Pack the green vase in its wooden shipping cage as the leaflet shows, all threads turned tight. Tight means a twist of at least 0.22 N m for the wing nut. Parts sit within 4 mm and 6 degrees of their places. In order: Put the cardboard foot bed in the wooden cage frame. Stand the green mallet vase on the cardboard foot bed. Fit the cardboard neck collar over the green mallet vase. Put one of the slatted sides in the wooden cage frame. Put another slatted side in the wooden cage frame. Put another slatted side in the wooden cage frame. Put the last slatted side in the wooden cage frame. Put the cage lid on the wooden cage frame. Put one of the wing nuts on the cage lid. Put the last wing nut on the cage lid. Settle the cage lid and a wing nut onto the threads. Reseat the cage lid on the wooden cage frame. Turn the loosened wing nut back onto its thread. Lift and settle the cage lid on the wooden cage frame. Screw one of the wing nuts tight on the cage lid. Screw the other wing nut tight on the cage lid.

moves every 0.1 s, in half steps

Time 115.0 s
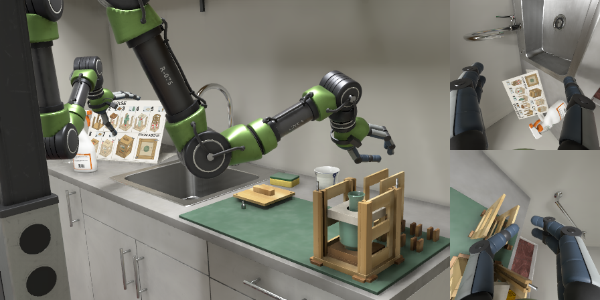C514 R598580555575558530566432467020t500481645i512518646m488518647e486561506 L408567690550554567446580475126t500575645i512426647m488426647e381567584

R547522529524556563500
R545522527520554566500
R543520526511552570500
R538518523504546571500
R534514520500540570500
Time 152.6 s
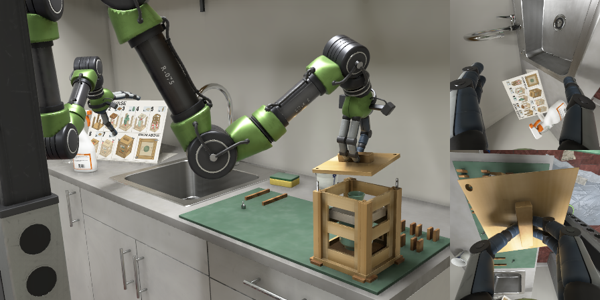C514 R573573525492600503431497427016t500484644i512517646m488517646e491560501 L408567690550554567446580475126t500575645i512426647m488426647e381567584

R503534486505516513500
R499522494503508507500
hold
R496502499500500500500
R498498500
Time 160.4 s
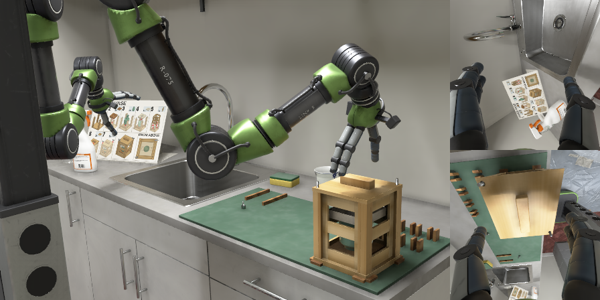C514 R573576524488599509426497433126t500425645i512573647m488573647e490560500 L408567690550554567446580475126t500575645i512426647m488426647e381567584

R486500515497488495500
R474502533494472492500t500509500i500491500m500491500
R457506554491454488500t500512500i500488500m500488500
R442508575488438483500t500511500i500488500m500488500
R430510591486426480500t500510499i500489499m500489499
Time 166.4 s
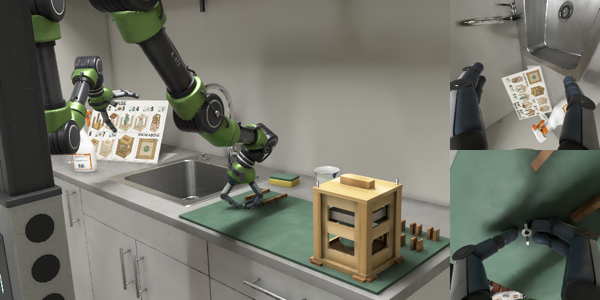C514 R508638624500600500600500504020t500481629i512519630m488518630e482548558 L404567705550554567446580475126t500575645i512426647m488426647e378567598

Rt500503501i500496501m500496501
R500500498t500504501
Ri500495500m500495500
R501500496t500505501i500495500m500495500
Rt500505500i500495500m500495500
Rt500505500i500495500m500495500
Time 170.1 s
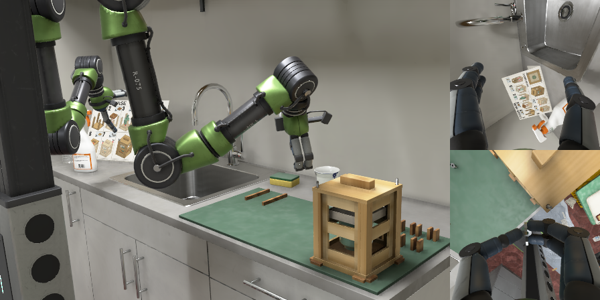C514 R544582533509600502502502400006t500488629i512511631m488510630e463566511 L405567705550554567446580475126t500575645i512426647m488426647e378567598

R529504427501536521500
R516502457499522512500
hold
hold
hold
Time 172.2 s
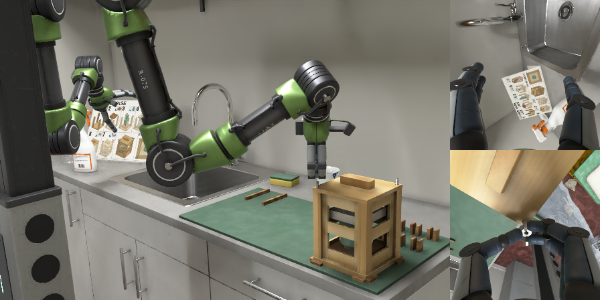C514 R550585525500600501484501401006t500488629i512511631m488510630e469565510 L405567705550554567446580475126t500575645i512426647m488426647e378567598

R504506501
R500506500
R498508498
R498508500
R498508498
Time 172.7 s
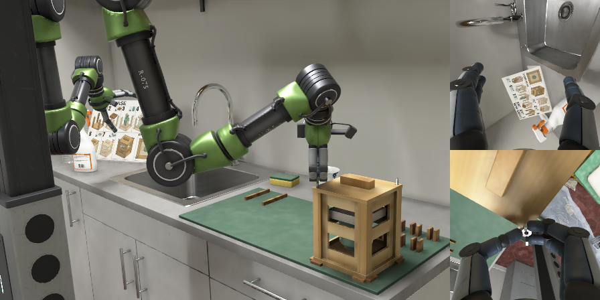C514 R551586526500600501483501401006t500488629i512511631m488510630e469565510 L405567705550554567446580475126t500575645i512426647m488426647e378567598

R498506500
R498506500
hold
hold
hold
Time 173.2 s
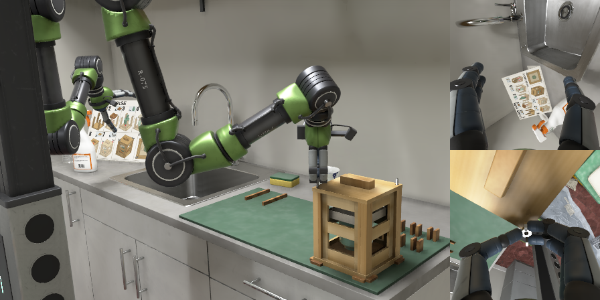C514 R551587526500600501483501401006t500488629i512511630m488510630e469566510 L405567705550554567446580475126t500575645i512426647m488426647e378567598

R498500498
R498498498
R497494497
R497490497
R493486496
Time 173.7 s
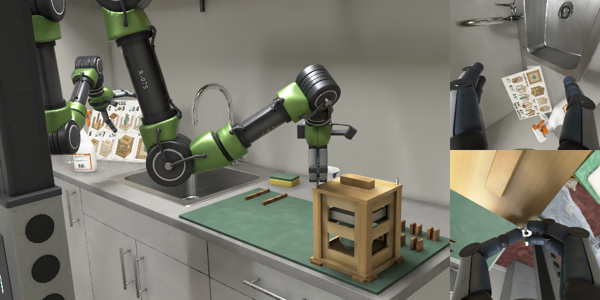C514 R551586525500600501483501401006t500488629i512511630m488510630e469566510 L405567705550554567446580475126t500575645i512426647m488426647e378567598

R491482494
R486482491
R484484488
R484486488
R488490491
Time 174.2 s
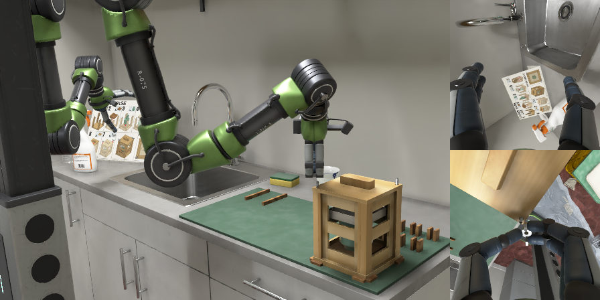C514 R548583524500600501483501401006t500488629i512511630m488510630e468566510 L405567705550554567446580475126t500575645i512426647m488426647e378567598

hold
R497498497500500502500
hold
hold
hold
R500500500
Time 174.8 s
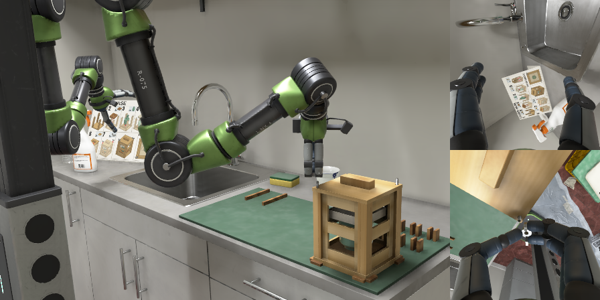C514 R548583523499600501483501401006t500488629i512511630m488510630e468566510 L405567705550554567446580475126t500575645i512426647m488426647e378567598

R502502502500500498500
R505504505
R508508508
R512508509
R513508507502500498500
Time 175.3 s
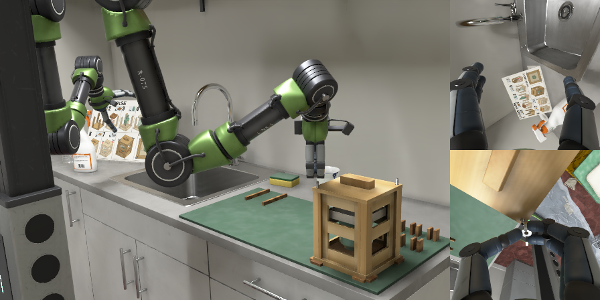C514 R550584525500600501483501401006t500488629i512511630m488510630e469566510 L405567705550554567446580475126t500575645i512426647m488426647e378567598

R509506504
R503506503
R500506500
R498508500
R496510499
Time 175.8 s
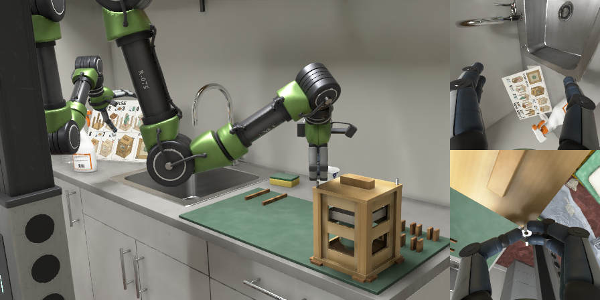C514 R551586526500600502483502401006t500488629i512511630m488510630e469565510 L405567705550554567446580475126t500575645i512426647m488426647e378567598

R498510500
R498508500
R498504498
hold
hold
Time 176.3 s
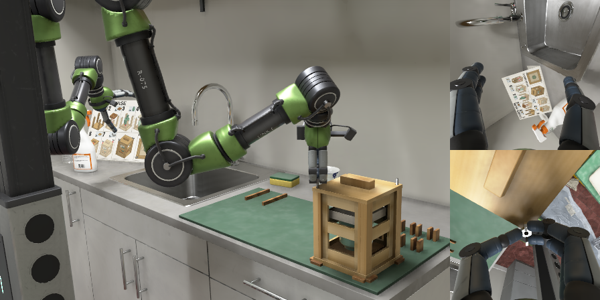C514 R551587526500600502483502401006t500488629i512511630m488510630e468566510 L405567705550554567446580475126t500575645i512426647m488426647e378567598

hold
hold
R498500498
R498502498
R498506498
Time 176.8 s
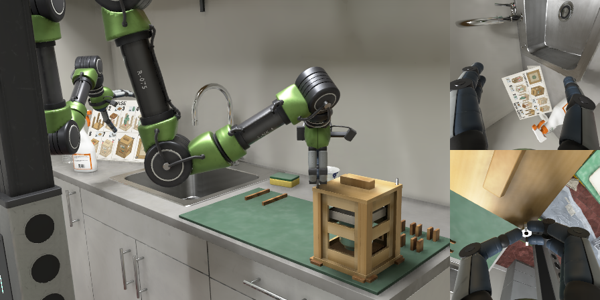C514 R551588526500600502483502401006t500488629i512511630m488510630e468566510 L405567705550554567446580475126t500575645i512426647m488426647e378567598

R498508498
R500508498
R500508498
R500508498m500498500
R498506498
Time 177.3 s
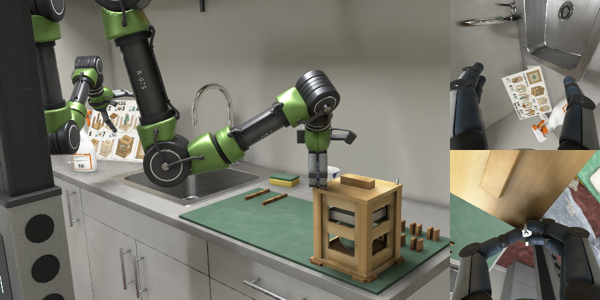C514 R551590526500600502483502401006t500488629i512511630m488510631e468566510 L404567705550554567446580475126t500575645i512426647m488426647e378567598

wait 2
R500500498t500503499i500498499m500498499
R500498498t500501500i500499500m500499500
Rt500499500i500501500m500501500
Rt500498500i500502500m500502500
Rt500497500i500504500m500504500
Rt500496500i500505500m500505500
Rt500494500i500506500m500508500
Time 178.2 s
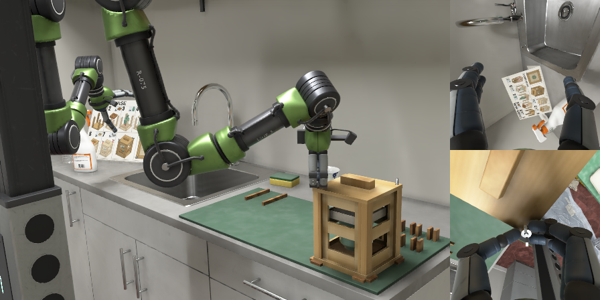C514 R551590526500600502483502401013t500484629i512514631m488514631e468566510 L405567705550554567446580475126t500575645i512426647m488426647e378567598

Rt500496500m500505500
R496494499
R496480499
R498462500498498498500t500498500i500502500m500502500
R501444504497492493500i500502500
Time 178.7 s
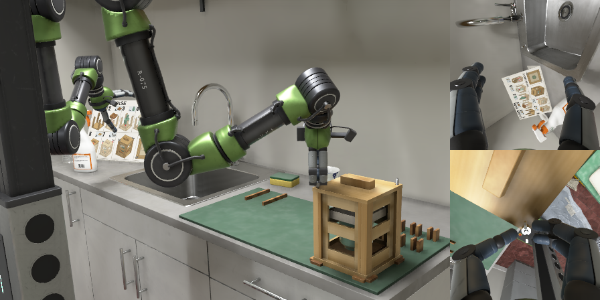C514 R551587526501600502483502401022t500480630i512518631m488519631e469566510 L405567705550554567446580475126t500575645i512426647m488426647e378567598

R501438513493484484500m500501500
R505446524490472471500
R506466534485460460500
R509488543481450450500
R511504550476442445500
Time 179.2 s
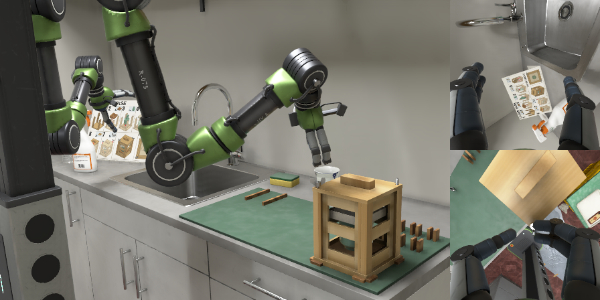C514 R553578531523597496505494400025t500479630i512520631m488520631e467566512 L405567705550554567446580475126t500575645i512426647m488426647e378567598

R513514552474438443500
R515518553472434444500
R515520553469434446500
R515522553467432449500
R515524551466432451500
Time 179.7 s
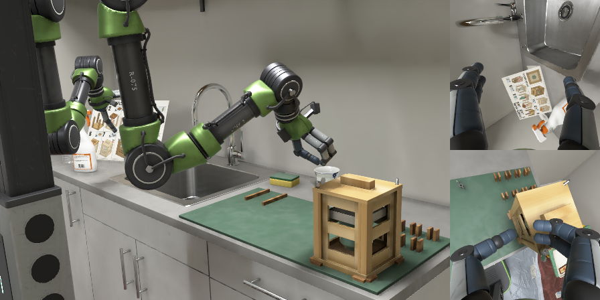C514 R558581542561579497542464417025t500479630i512520631m488520631e455567511 L405567705550554567446580475126t500575645i512426647m488426647e378567598

R517524549464432453500
R517526549463432455500
R517526549461430456500
R517528549458430458500
R517530549456430459500
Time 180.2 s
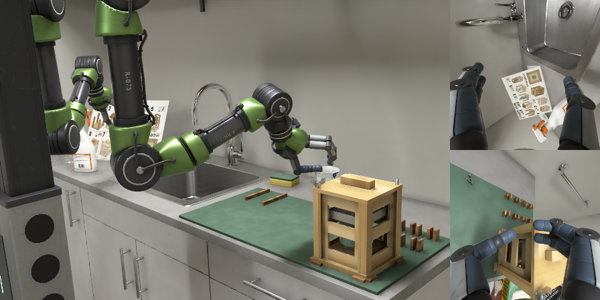C514 R562586554582556515556429459025t500479630i512520631m488520631e449567510 L405567705550554567446580475126t500575645i512426647m488426647e378567598

R518532547456432461500
R520532548455432463500
R520534546455432465500
R520534546452430466500
R520536546450430468500
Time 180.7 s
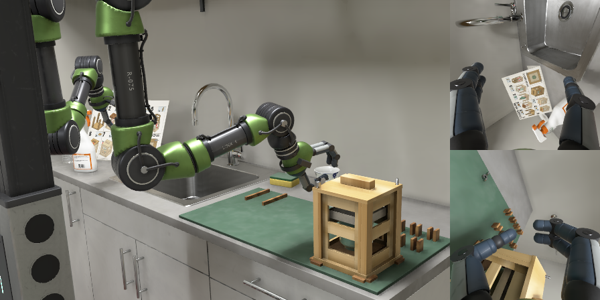C514 R567593565581543541541410513025t500479630i512520631m488520631e451567510 L405567705550554567446580475126t500575645i512426647m488426647e378567598

R520536546449430470500
R520538546449432470500
R521538544449432472500
R521538544447432473500
R521538544446432475500
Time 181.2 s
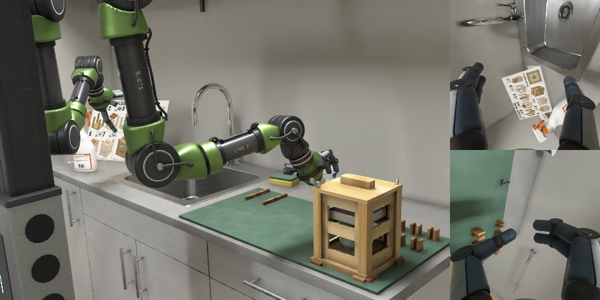C514 R571602575563547562502419559025t500479630i512520631m488520631e459567514 L405567705550554567446580475126t500575645i512426647m488426647e378567598

R521540544444432477500
R519540543443432479500
R519538543443432481500
R519538543445432481500
R519538543444434483500
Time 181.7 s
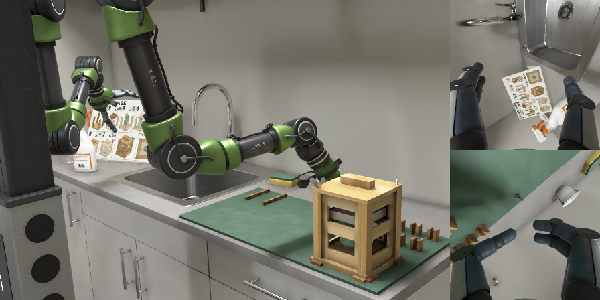C514 R575611585538566565456452575025t500479630i512520631m488520631e470565521 L405567705550554567446580475126t500575645i512426647m488426647e378567598

R519540541442434485500
R519538543441434488500
R519538543441432490500
R517538543440432494500
R515536540441434497500
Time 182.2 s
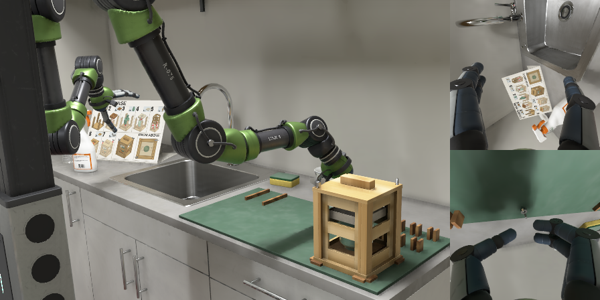C514 R579621595516588545418487556025t500479630i512520631m488520631e484559532 L405567705550554567446580475126t500575645i512426647m488426647e378567598

R514532536444440502500
R513526532450448503500
R509520523460462503500
R505512515473474500500
R501506506
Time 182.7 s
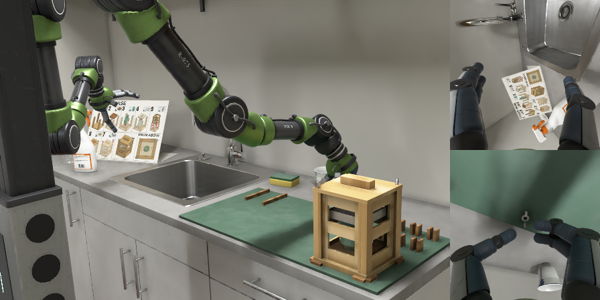C514 R582627601503599515403500525025t500479630i512520631m488520631e497548545 L405567705550554567446580475126t500575645i512426647m488426647e378567598

R498500502496494499500
R498498498
hold
hold
R500512498500502500500
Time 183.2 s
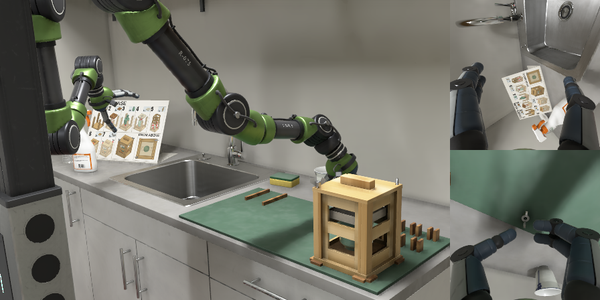C514 R582627601503599513403500523025t500479630i512520631m488520631e497547546 L404567705550554567446580475126t500575645i512426647m488426647e378567598

R500528498
R500544498500504500500
R498550500
R498542498
R497528497
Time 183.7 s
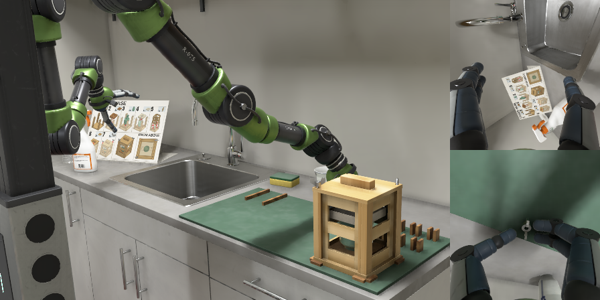C514 R582636601503599513403500525025t500479630i512520631m488520631e502542550 L405567705550554567446580475126t500575645i512426647m488426647e378567598

R497512497
hold
hold
hold
hold
Rt500505500i500495500m500495499
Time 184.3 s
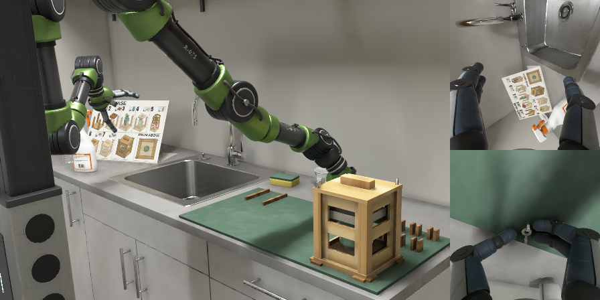C514 R582637601504599513403500525024t500479629i512520630m488520631e503541551 L405567705550554567446580475126t500575645i512426647m488426647e378567598

R497500497
Rm500495500
Rt500505500i500495500m500495500
Ri500495500m500495500
Rt500504500m500495500
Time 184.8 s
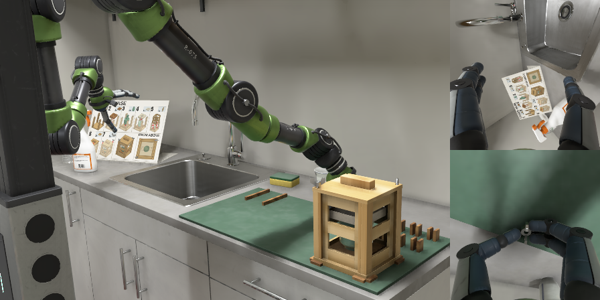C514 R582637601504599513403500525010t500486629i512512630m488512630e503541551 L405567705550554567446580475126t500575645i512426647m488426647e378567598

Rt500504500i500495500m500495500
Rt500499500i500495500m500495500
Ri500501500m500495500
Rt500499500i500501500m500495500
Rt500503499i500499499m500500499
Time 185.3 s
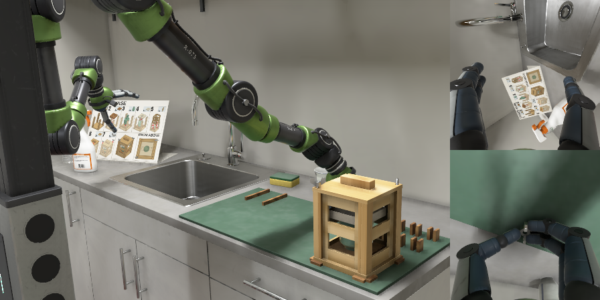C514 R582637601504599513403500525007t500485629i512511630m488507631e503541551 L404567705550554567446580475126t500575645i512426647m488426647e378567598

Rt500505498i500497499m500500498
hold
hold
Rt500503499
hold
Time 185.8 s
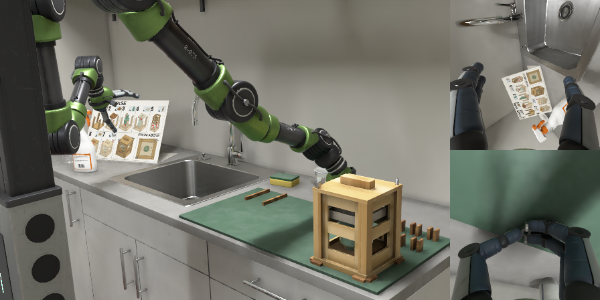C514 R582637601504599513403500525006t500487628i512511630m488508630e503541551 L404567705550554567446580475126t500575645i512426647m488426647e378567598

hold
hold
R498496498
R498494498
R498486498
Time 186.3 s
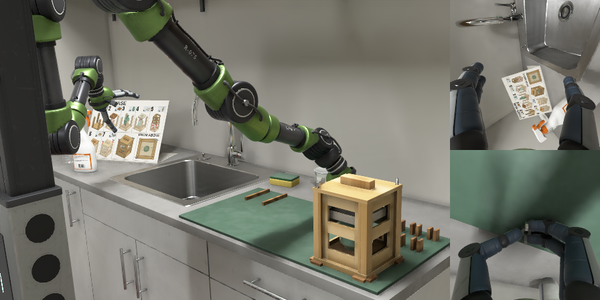C514 R582637601504599513403500525006t500487629i512512631m488508630e503541551 L405567705550554567446580475126t500575645i512426647m488426647e378567598

R499474496
R499450494500502500500
R501430488500504500500
R503412470502514500500
R508404446502526500500
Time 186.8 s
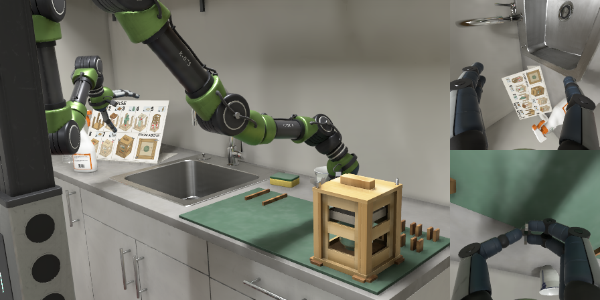C514 R583625598504599513404500529006t500487629i512511631m488509630e497548546 L405567705550554567446580475126t500575645i512426647m488426647e378567598

R515408415502542502500
R523416392500554502500
R526426377500564502500
R528428369500568502500
R529430365502570502500
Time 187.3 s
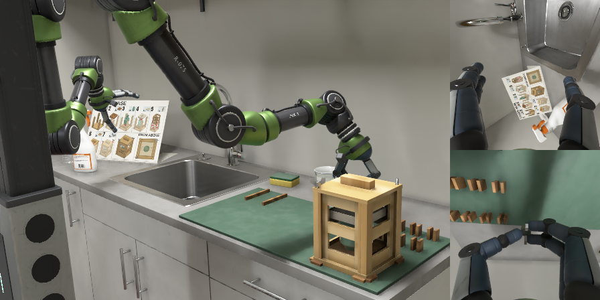C514 R588608575509599512424499565006t500487629i512511631m488509630e494553537 L405567705550554567446580475126t500575645i512426647m488426647e378567598

R529430363500570502500
R529432363500570502500
R529430363500570502500t500502499i500496498m500498500
R529430363500570502500
R529432365500570502500
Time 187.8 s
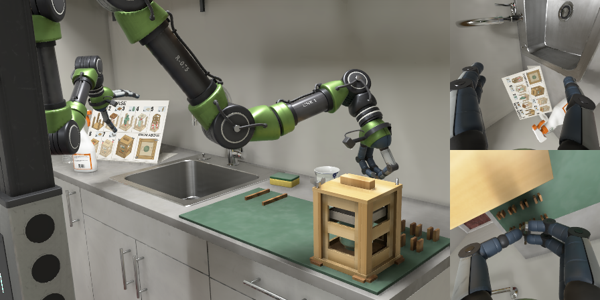C514 R594593546512599507466497594006t500487629i512511631m488508630e500552530 L405567705550554567446580475126t500575645i512426647m488426647e378567598

R527436373500566502500
R526442387500558502500
R518454412500544502500
R512466437498532502500
R506480464498518500500
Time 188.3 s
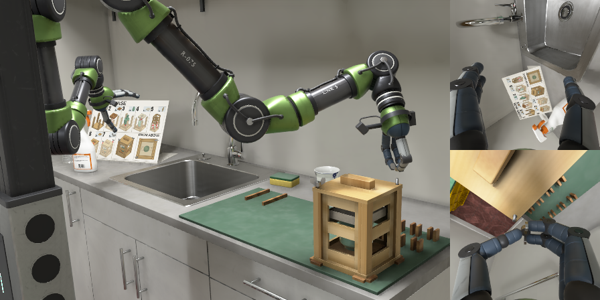C514 R598583526513599503502497600006t500487629i512511631m488508631e509547524 L405567704550554567446580475126t500575645i512426647m488426647e378567598

hold
hold
hold
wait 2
R497500497
R495502497
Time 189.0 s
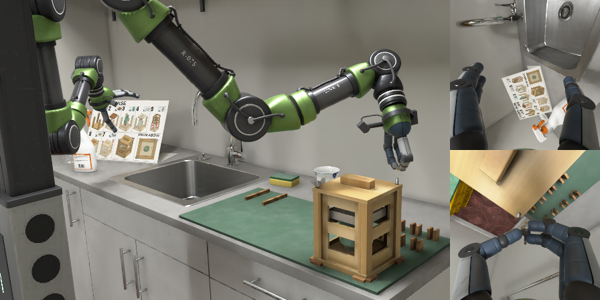C514 R599582525514599502503497600006t500487629i512511631m488508631e509546523 L405567704550554567446580475126t500575645i512426647m488426647e378567598

R490506491500500502500
R488508489
R487510487497500503500
R488510489
R490508491
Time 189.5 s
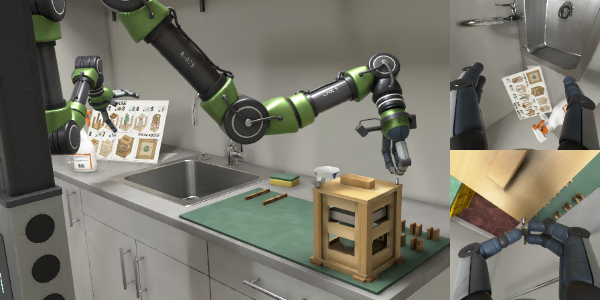C514 R597585523512599501503499600006t500487629i512511631m488508631e508547523 L405567704550554567446580475126t500575645i512426647m488426647e378567598

R493506494
R497506497
R498506498
R498508500
R496508499
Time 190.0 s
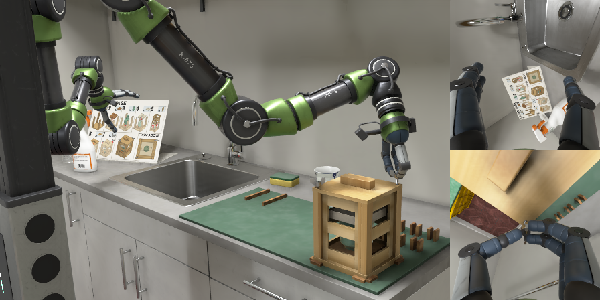C514 R596586522512599501503499600006t500487629i512511631m488508631e507548522 L405567705550554567446580475126t500575645i512426647m488426647e378567598

R496508499
hold
hold
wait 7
R498500500
R496504499
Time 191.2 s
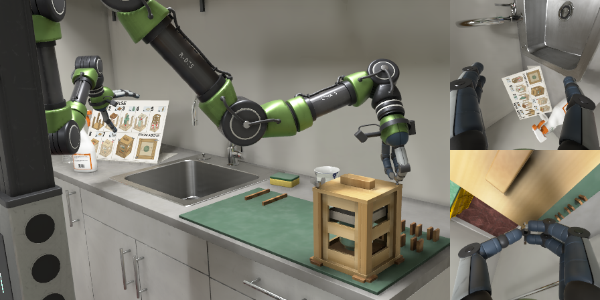C514 R596588522512599501503499600006t500487629i512511631m488508631e507548522 L405567704550554567446580475126t500575645i512426647m488426647e378567598

R496506499t500502500i500495497m500499499
R496508499
R498508500
R498506500
R498504500
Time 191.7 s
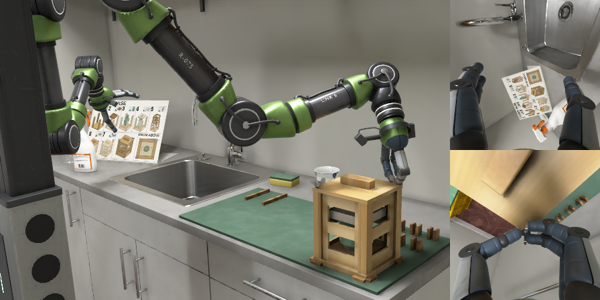C514 R596589522512599501503499600006t500487630i512511630m488508630e507548522 L405567705550554567446580475126t500575645i512426647m488426647e378567598

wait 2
Rt500502499i500497499m500499500
R498498500t500501500i500499500m500499500
Rt500499500i500501500m500501500
Rt500498500i500502500m500502500
Rt500496500i500504500m500504500
Rt500495500i500505500m500505500
Rt500495500i500506500m500508500
R497496497t500497500m500507500
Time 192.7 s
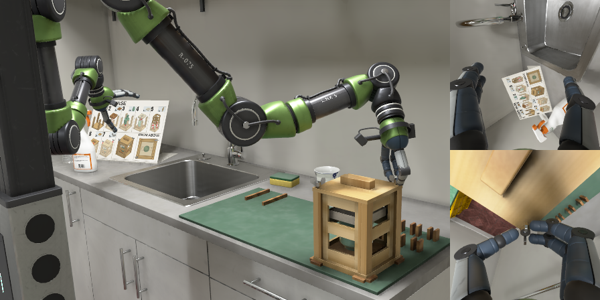C514 R596589523512599501503499600016t500481630i512516630m488513630e507548522 L405567705550554567446580475126t500575645i512426647m488426647e378567598

R497490497
R497482497
R498466500
R498450500
R498444500
